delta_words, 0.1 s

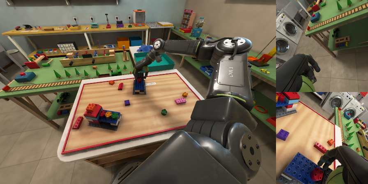R 21 380 522, 1 100 -1, -100 1 1, 39, tips 14 20 124, 24 73 125, 6 73 125, -10 41 59, -22 40 54. L -611 356 127, 3 100 -3, 71 -4 -70, 33, tips 15 -14 110, 15 -80 111, 6 -44 74, -10 -41 66, -22 -40 59. Base. Head -36 45. Camera 486, 0 71 70, 100 0 0

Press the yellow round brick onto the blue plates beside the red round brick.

R right 44 up 15 near 13 ccw 4 open 1t500500500i500501500m501500500r500501504l501500504 L right 0 open 1t500500500i500499500m500500500r500500499l500500500 B500500500
